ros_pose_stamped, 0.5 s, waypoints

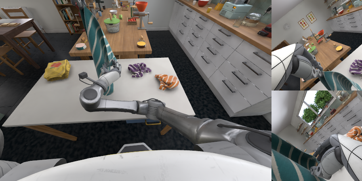R 566 104 1097, 97 23 -7, 23 -97 0, 25, tips 15 30 134, 25 71 136, 6 71 135, -11 71 131. L 605 160 1340, 26 -5 -97, -95 18 -26, 0, tips 17 -44 136, 26 -56 136, 6 -53 136, -12 -51 131. Base. Camera 129 -4 1411, 60 -5 -80, -9 -100 0
right_pose: {position: {x: 0.5664, y: 0.1037, z: 1.0970}, orientation: {x: -0.726, y: -0.085, z: -0.678, w: 0.078}}
right_gripper: {position: 0.0249}
right_thumb: {thumb_x: 0.0152, thumb_y: 0.0301, thumb_z: 0.1344}
right_index: {index_x: 0.0248, index_y: 0.0714, index_z: 0.1357}
right_middle: {middle_x: 0.0065, middle_y: 0.0710, middle_z: 0.1353}
right_ring: {ring_x: -0.0112, ring_y: 0.0713, ring_z: 0.1314}
left_pose: {position: {x: 0.6050, y: 0.1604, z: 1.3402}, orientation: {x: -0.631, y: 0.765, z: -0.102, w: 0.083}}
left_gripper: {position: 0.0000}
left_thumb: {thumb_x: 0.0173, thumb_y: -0.0439, thumb_z: 0.1356}
left_index: {index_x: 0.0257, index_y: -0.0560, index_z: 0.1360}
left_middle: {middle_x: 0.0062, middle_y: -0.0534, middle_z: 0.1358}
left_ring: {ring_x: -0.0116, ring_y: -0.0513, ring_z: 0.1315}
base: {forward: 0.0000, left: 0.0000, turn_left: 0.000}

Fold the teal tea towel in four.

right_gripper: {position: 0.0140}
right_thumb: {thumb_x: 0.0159, thumb_y: 0.0389, thumb_z: 0.1328}
right_index: {index_x: 0.0248, index_y: 0.0671, index_z: 0.1341}
right_middle: {middle_x: 0.0064, middle_y: 0.0670, middle_z: 0.1352}
right_ring: {ring_x: -0.0111, ring_y: 0.0642, ring_z: 0.1315}
left_pose: {position: {x: 0.6052, y: 0.1604, z: 1.3401}, orientation: {x: -0.631, y: 0.765, z: -0.102, w: 0.083}}
left_thumb: {thumb_x: 0.0200, thumb_y: -0.0655, thumb_z: 0.1269}
left_index: {index_x: 0.0219, index_y: -0.0420, index_z: 0.1300}
left_middle: {middle_x: 0.0058, middle_y: -0.0462, middle_z: 0.1322}
left_ring: {ring_x: -0.0116, ring_y: -0.0519, ring_z: 0.1314}
base: {forward: 0.0000, left: -0.0002, turn_left: 0.000}
